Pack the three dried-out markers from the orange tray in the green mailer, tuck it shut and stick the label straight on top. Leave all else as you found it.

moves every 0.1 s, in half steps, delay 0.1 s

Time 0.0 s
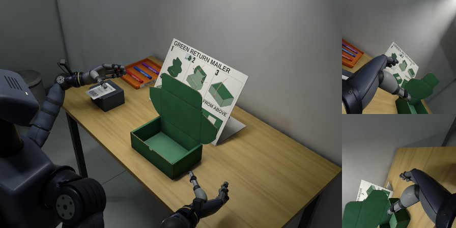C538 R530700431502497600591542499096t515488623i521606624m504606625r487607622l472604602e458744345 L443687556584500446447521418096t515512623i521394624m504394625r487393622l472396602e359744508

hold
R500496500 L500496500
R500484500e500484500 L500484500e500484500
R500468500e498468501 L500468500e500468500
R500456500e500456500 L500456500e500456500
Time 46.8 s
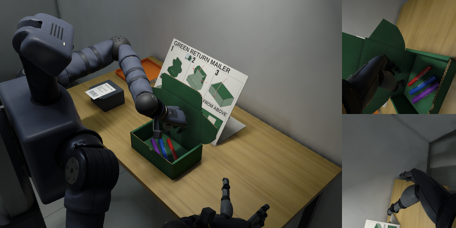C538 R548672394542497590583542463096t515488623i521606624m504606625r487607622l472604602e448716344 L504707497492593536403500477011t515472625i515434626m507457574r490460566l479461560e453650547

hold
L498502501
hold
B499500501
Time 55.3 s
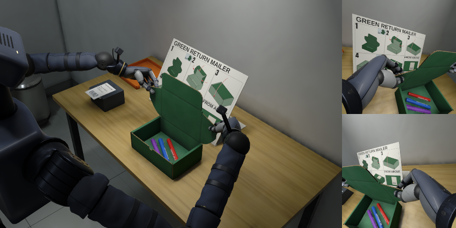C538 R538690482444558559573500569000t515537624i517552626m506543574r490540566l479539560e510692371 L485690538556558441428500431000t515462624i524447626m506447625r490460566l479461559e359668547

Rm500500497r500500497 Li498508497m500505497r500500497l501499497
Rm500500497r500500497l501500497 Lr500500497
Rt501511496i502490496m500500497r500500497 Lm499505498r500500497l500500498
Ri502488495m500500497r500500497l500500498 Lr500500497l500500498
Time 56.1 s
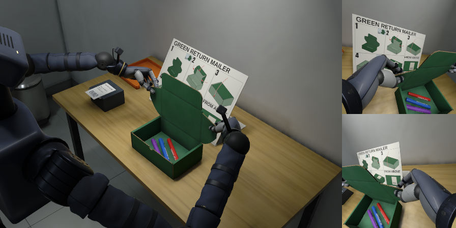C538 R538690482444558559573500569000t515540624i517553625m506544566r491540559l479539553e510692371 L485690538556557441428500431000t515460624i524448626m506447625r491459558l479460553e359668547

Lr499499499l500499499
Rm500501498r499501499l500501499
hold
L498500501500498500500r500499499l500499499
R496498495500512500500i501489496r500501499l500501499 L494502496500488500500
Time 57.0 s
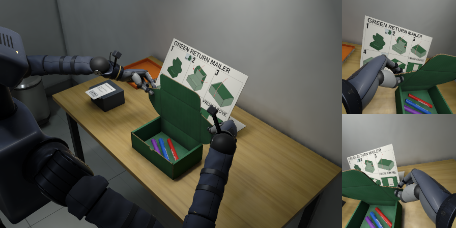C538 R536690480458558570586500552000t514540623i516553625m506545562r490542556l478542551e508691364 L483690535567558454443500418000t515460624i524448626m506446625r490458556l478458551e357670547

R468500491500548500500 L489502472500448500500
R465502495501550502500 L493500466500448500500
R463500500501552502500t504508498i502487495r500501500 L497500462499448498500t503489497m500509496r500499500e569534484
R461500505501550502500 L502500458499450498500
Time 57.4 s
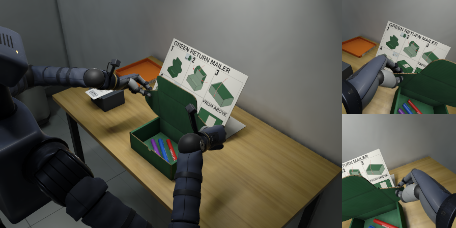C538 R530690477490558581599500513000t512543622i516555626m506545562r490542556l478542551e503700364 L480690531581558486483500402000t513459623i524448626m506443626r490458556l478458551e365680544

R461500510500548500500 L508500456498454501500
R458504513500542500500 L511502454498458501500t505491497m498511494
R458504518501538502500t506505498 L515502453500462500500
R459506517503532501500 L512504456501468497500m499506497e582512464
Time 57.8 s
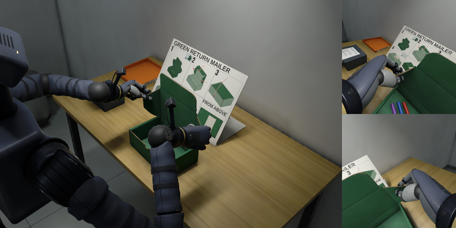C538 R525689478514557581599500483000t512543623i516555626m506545562r490543556l478542551e500708376 L481690525581557510512500401000t515460624i524445627m506447624r490457556l478458551e379684539

R459508515506524500500 L510508457501476493500t502488496m500503499
R459514511512516497500 L508512456502486488500
R463518505516510496500e470524501 L500518459505492485500t499489496i497513495e519536468
R465526495517504495500e471522471 L491526463506496482500e496552469
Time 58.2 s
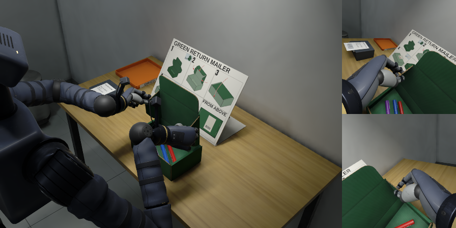C538 R518690479530551581594500466000t517540624i516555626m506545562r490543556l478542551e494714387 L481691519582551526530500405000t518460624i525443627m506446625r490457556l478458551e392688532

R466536486519500494500t500509497e466520445 L483536464505502481500e477562471
R468546481519494494500 L479544465505508481500e459564474
R472552479517490495500 L478552468504512483500t498489496m500506497e447562477
R477560481512488497500 L480558472504512488500e443560476
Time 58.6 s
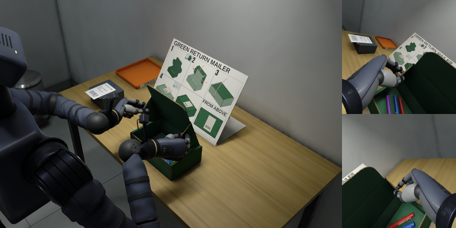C538 R512696475533536587594499465000t516539624i516555626m506545562r490543556l478542551e488718376 L476696513589537528530500405002t517460624i525443627m506445625r490457556l478458551e388699527

R482562484508490499500 L482560477501510491500e441554472
R486560486503492501500 L485556485500510496500e445546473
R487556490499492503500 L488552488e451538475
R493548494499492503500 L492546492499508503500e461530479
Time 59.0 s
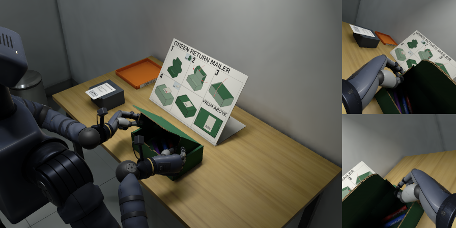C538 R509706470529530591595499469000t515538624i516555626m506545562r490543556l478542551e482717360 L472707509592530525526500403002t514462624i525444626m506445625r490457556l478458551e376711521

R497540497499492503500 L496536495499508503500e466520486
R498528501 L498524496t503486496
R499516503
Rt500512496 L501512497497504503500
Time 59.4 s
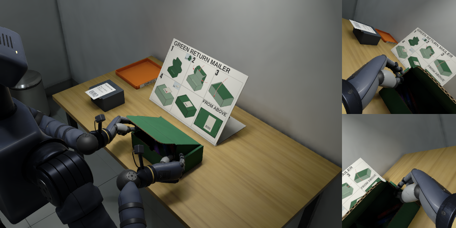C538 R508711469526529592596500472000t516538624i516555626m506545562r490543556l478542551e481715355 L471712509593529523523501403003t514463625i525445626m507445625r490457556l478458551e370715518

hold
Lt504485495i496512496m499505498
Rt499509497i502489496 Lt504488496i497510497m499504498
Rt500504499i501496499 Lt501495499i499504499m500502499
R500512504496498502500t500499500i500501500 Lt500501500i501499500m500499500
Rt500498500i499502500 Lt500502500i500498500m500498500
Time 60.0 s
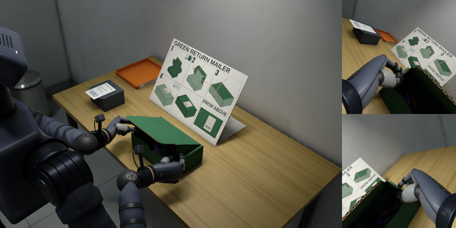C538 R508712469526529592596500472000t516537624i516555626m506545562r490543556l478542551e481715355 L471712509593529522523500403004t514463625i525444627m507445625r490457556l478458551e369715518

Rt500497500i499503500 Lt500503500i500497500m500496500
Rt500496500i500503500 Lt500504500i500496499m500495500
Rt499495500i499506499m500500502r500498504l500499501 Lt500505499i500491499m500491500r500500503l500500502
R499502503t499497500m500499507r500499504l501498505 Lt501503499i499494498m500491501r500501504l501502505
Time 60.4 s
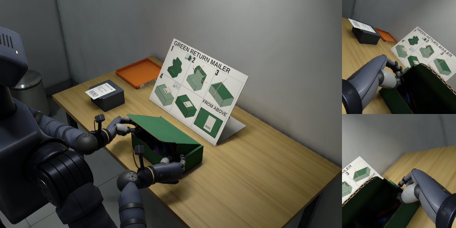C538 R508713469526531592596500473003t516534624i516559626m506545562r490543556l478542551e481715355 L471712508593529521522500402010t514467625i525440627m507443624r490457556l478458551e369715518

Rm500499505r500497504l500498503 Li499498499m499491502r500504505l501503506
Ri500501500m500499507r500499505l501498505 Lt501500500i499502500m499492502r500502505l500501503
R500500500i500499500m500500505r500499505l500499504 L497508503m498492502r500499504l500500502
R498492484m500500505r500501503 L485500491i499503500m498492503r500499503l500500502e491512489
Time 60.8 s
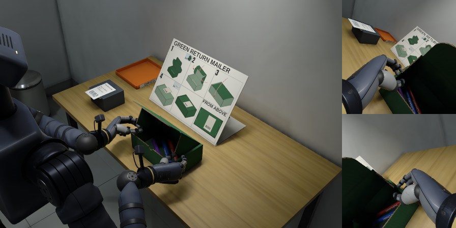C538 R508713469525531592596500473007t515531624i515564625m507543570r490540563l479539556e481715355 L471712508593530521522500402018t515470624i524435626m507438624r490460563l478460556e369715518

R497482467499498503500t500496500i500503500r500500502l500500502 L474488474502502506500t500504500i499499499m498488502r500500502e484524472
R525474457493490509500t500487500i500512500m500500502l501500502 L481460458509508511500t500506500i500495500m499490501e497528462
R563474454486480514500t500480500i500520500r500500501e570380428 L497432451518514518500m501499499r500501501l500500501e531510476
R587476470482472520500t500477500i500522500e578354437 L518418449525520524500m501504499e565486499
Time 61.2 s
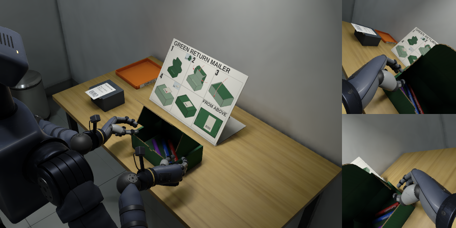C538 R509710463522534592597502476014t515527624i515567625m507543574r490540565l478539559e485708348 L467708503592533519519503402027t515472624i523434625m505427626r490459565l478460558e367719513

R592478492480468525500i500515500e580338463 L529412449529524529500i500499500e587468516
R583476511480468525500 L528418458529524529500l501501501e588458518
R568478524481470523500 L526428468528524525500e578454515
R560482529481472523500 L527434471527522523500e570450517
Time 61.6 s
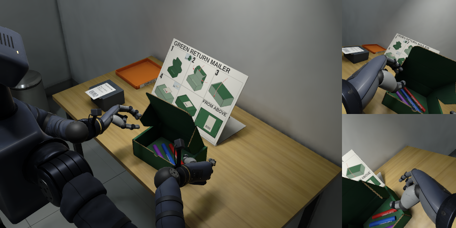C538 R526706461495547588599517497047t515504625i515589626m507543574r490540566l479539560e501677339 L472691492587548513500525403030t515475624i524431626m506430625r490460566l478460559e384713515

R558484535481472523500 L531438474528522525500
R554486541482470525500 L534440477527522528500
R544490549481466527500 L536438477529524529500e565428516
R534492555479462528500 L539432475532528530500e567408520
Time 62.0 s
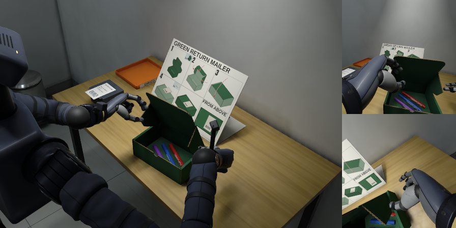C538 R540702469465555576592537516048t515503624i515590626m507543574r490540566l479539560e511677354 L479676486577564510475544413030t515475624i524431626m506430625r490460566l479461560e402698518

R518496560477460529500 L548438476533528532500e564406513
R506502560477460529500 L561452475533528532500e556418500
R493506561477460529500 L565468475529524527500e546432492
R478512563477462529500 L560484482521518519500e532444493
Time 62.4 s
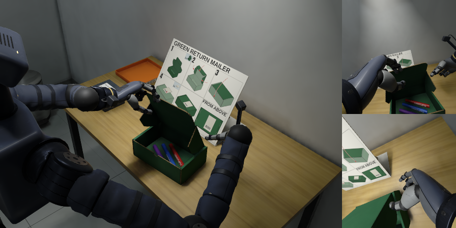C538 R542701479437555555576557531048t515503624i515590626m507543574r490540566l479539560e516681375 L488666481564576513451553431030t515475624i524431626m506430625r490460566l479461560e413683520

R468516563477462527500 L541496489514512512500e515464500
R458520561477464527500 L518502497e505484502
R459516554479468524500
R467514540484476518500
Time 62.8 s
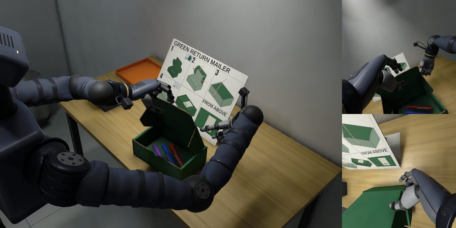C538 R535704491414545525551577539048t515503624i515590626m507543574r490540566l479539560e518678404 L497664479557581516439554442030t515475624i524431626m506430625r490460566l479461560e417674519

R479508524490486508500
hold
R500500500498500501500
hold
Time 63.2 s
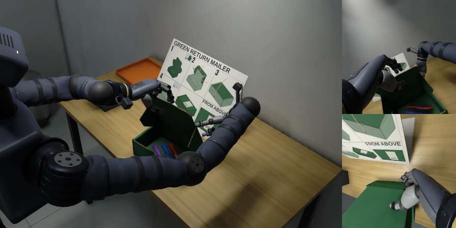C538 R530706496409539510540583538048t515503624i515590626m507543574r490540566l479539560e515674419 L497664479557581516439554442030t515475624i524431626m506430625r490460566l479461560e417674519

hold
hold
hold
L518492497493496503500e512482493
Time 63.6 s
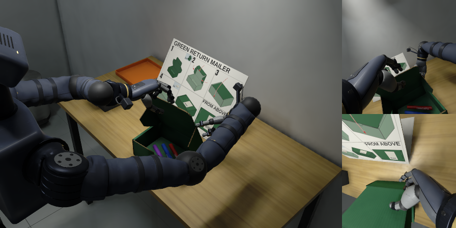C538 R530706496408539510540584537048t515503624i515590626m507543574r490540566l479539560e515674419 L497664479557581516440554442030t515475624i524431626m506430625r490460566l479461560e417675519

L535482496485492506500e523460488
L542478496483490505500e528448484
L538484497486490504500t500497500i500503500m500504500e522454486
L526502505492494501500t501492498i500505499m500503499l500500499e508464499
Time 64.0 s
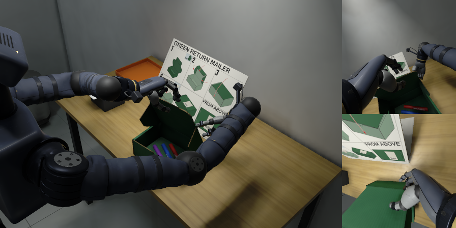C538 R530706496408539510540584537048t515503624i515590626m507543574r490540566l479539560e515673419 L503661478554584512441547435030t515475624i524431626m506430625r490460566l479461560e421668517

L515522509t500497500i500503500m500502500l500500499e493478514
R498500501 L508532514t501492498i499505499m500503499e488484518
L508532514t501484495i499509497m500508497r500500497l500500498e488482518
L508526510t500503501i500499500m500500501r500500501l500500501e489488515
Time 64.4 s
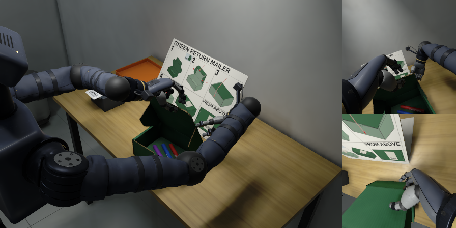C538 R530706496408539510540584537048t515503624i515590626m507543574r490540566l479539560e515673419 L507665479553584510442545431020t515470624i523435625m506434625r490460566l479461559e421662519

L507518506r500500501l500500501e493490509
L502510504t499511503e497496503
Le500498500
hold
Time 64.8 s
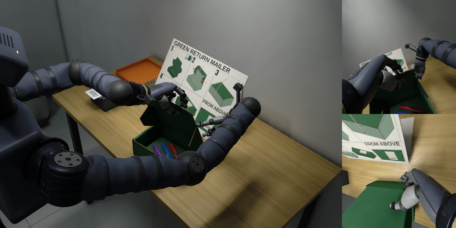C538 R530706496408539511540584537048t515503624i515590626m507543574r490540566l479539560e515673419 L508669481553584510442545431022t515471624i523435625m506434625r490460566l479461559e419660521

Lt500495500i500504500m500505500
Lt500494500e499490503
Li500505500m500506500
Lt500496500i500505500m500506500
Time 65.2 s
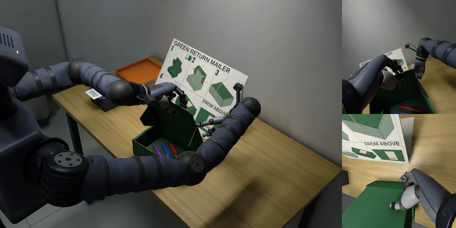C538 R530706496408539510540584537048t515503624i515590626m507543574r490540566l479539560e515674419 L508669481553584510442545432014t515467624i523438625m506438626r490460566l479461559e419659521

Lt500496500i500505500m500506500
Lt500496500i500505500m500506500
Lt500496500i500505500m500506500
L500500500t500496500i500505500m500501499
